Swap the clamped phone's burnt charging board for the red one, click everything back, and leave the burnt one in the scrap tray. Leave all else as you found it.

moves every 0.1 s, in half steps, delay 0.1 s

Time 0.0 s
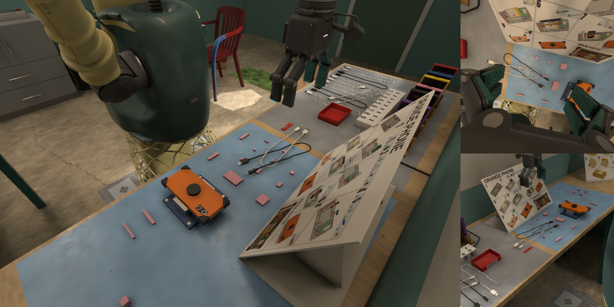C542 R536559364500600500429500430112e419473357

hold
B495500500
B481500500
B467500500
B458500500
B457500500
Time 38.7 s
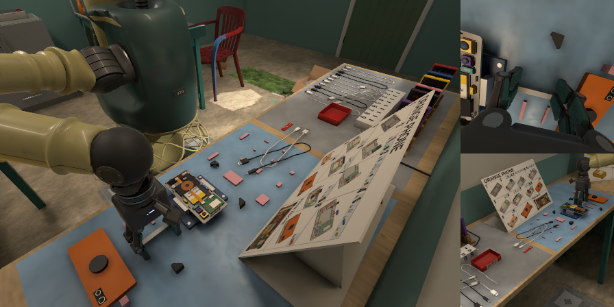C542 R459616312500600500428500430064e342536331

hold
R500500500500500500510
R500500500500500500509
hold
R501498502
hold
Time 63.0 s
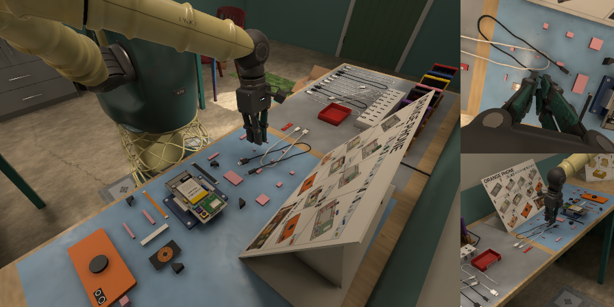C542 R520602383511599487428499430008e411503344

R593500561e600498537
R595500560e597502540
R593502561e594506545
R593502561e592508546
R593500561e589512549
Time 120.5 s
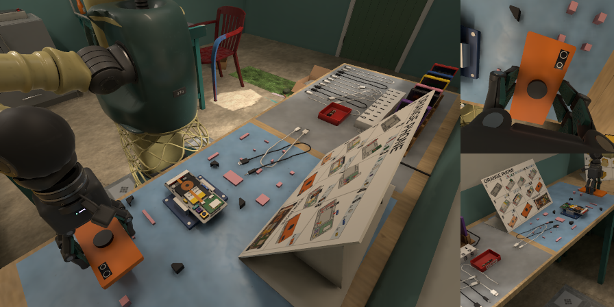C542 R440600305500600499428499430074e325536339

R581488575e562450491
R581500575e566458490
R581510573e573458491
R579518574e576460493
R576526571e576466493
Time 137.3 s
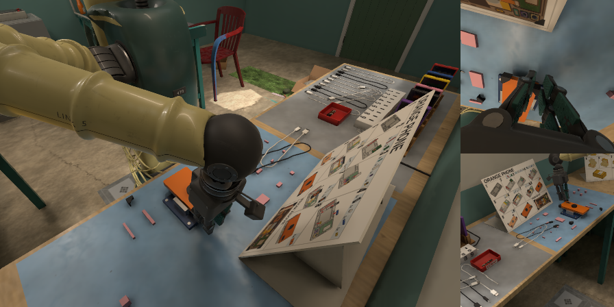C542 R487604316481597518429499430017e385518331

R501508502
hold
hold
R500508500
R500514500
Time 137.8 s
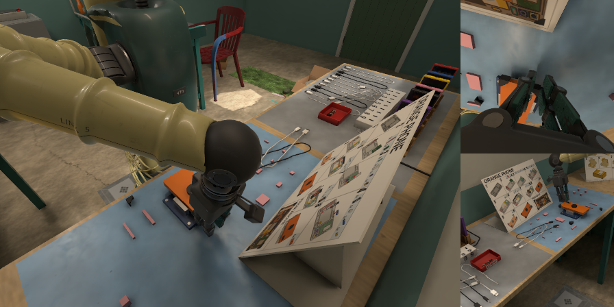C542 R487606316482597518429500430017e385519331

R501518502
R501524502
hold
hold
R501516502
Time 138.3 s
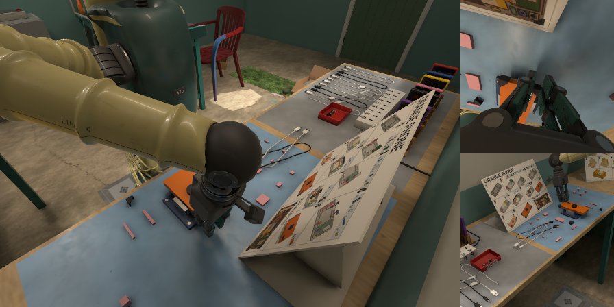C542 R487607316481596519429500430017e385519331

R501508502e492508496
R501502502
R501498502
hold
hold
R501498502500500500510
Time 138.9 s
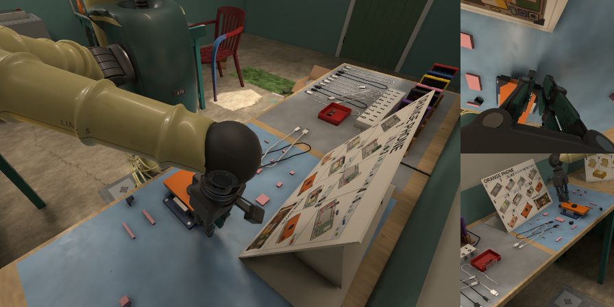C542 R487607316481597518429499430017e385519330

R501498502500500500507
R501498502
hold
hold
hold
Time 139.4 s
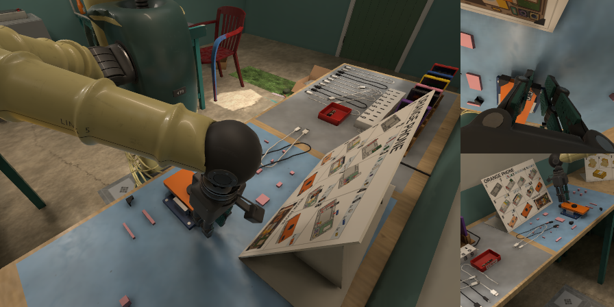C542 R487606316482597518429500430024e385519330

R501492502
R499484503499500498500
R484476508496500495500
R463472515490500491500
R435476525484500484500e393496514
R413486537480500479500e358510518
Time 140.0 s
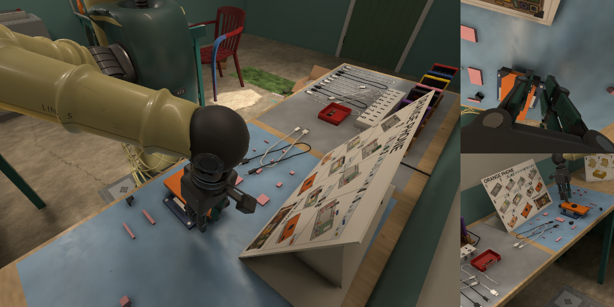C542 R483602317485598515429500430024e377517332

R402498541477500476500e343526523
R402504541475500477500e342546526
R409508538478500480500e352562526
R415510536481500481500e365580526
R425514533481500483500e381592525
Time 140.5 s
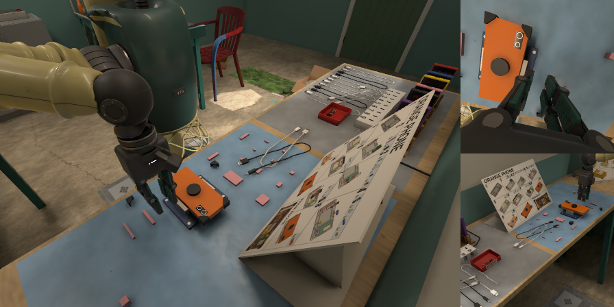C542 R458601328507600493429500430024e335527338

R433514528484500484500e396604524
R439514526485500486500
R448518522488500489500
R460520518491500493500e450608515
R477516508495500498500e473574507
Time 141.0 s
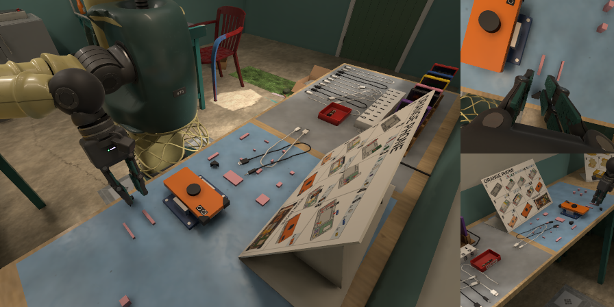C542 R440605335523595478429501430024e307557345

hold
R501500502
hold
R500500500500500500500
hold
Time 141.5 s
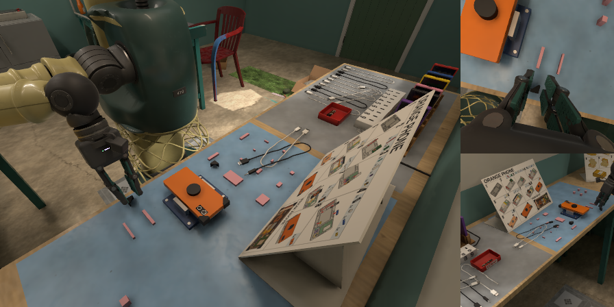C542 R437607337524594476429500430024e304566346

R500502500
R501506502
R501512502
R500514500
R500512500
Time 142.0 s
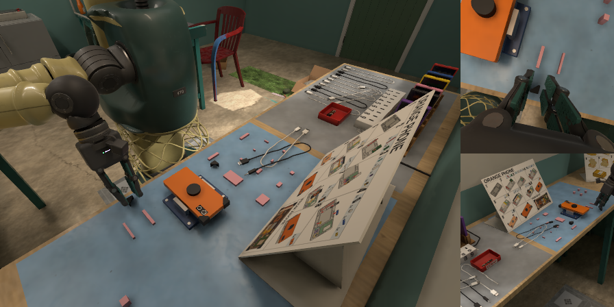C542 R437609337524594476429500430024e303567346

R501510502
R501506502
hold
R500500500
hold
hold
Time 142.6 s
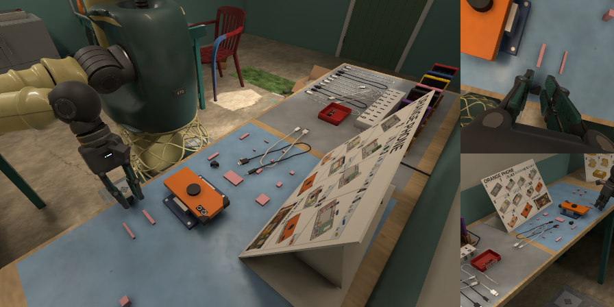C542 R437611336524594476429500430024e303568346

R501500502500500500485
hold
hold
hold
R502498499
R502492499
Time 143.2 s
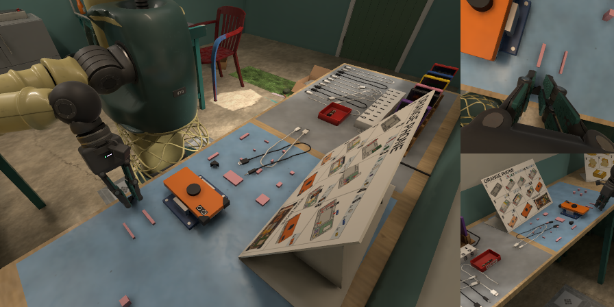C542 R437612337524594476429500430017e303568346

R505484502e507496495
R516472509e518474490
R532462514
R554448521
R567448529
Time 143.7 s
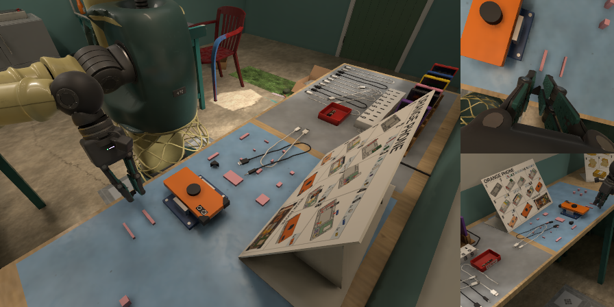C542 R440606338524594476429500430017e307561344

R577458532
R570478531
R545508520
R520524508
R505516502
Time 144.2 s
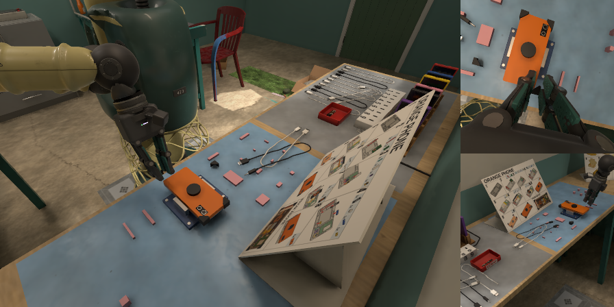C542 R457598345523594475429499430017e326535339

R501504502
R501500502
hold
hold
R500506500
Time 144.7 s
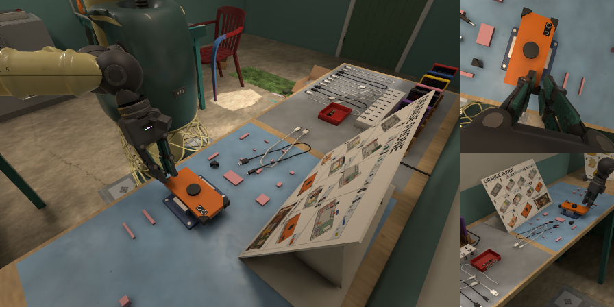C542 R458600346524594476429500430017e327535338

R501512502
R501514502
R501514502
R500512500
R500508500
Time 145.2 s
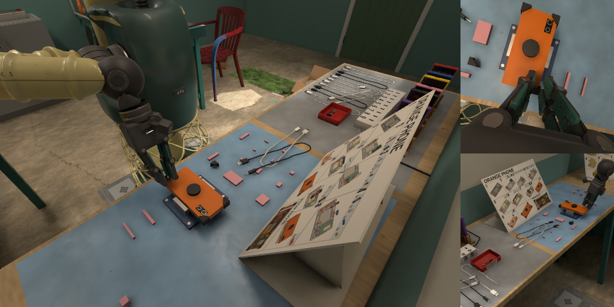C542 R458603346524594476429500430017e327536338

hold
hold
R503502501
hold
R503508501
R501514502
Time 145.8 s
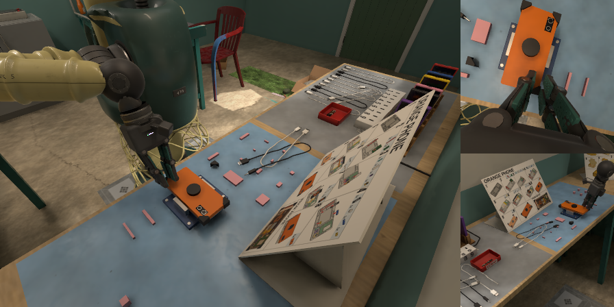C542 R458604345524594476429500430017e327536338

R501518502
R503522501
R503522501
hold
R503516501
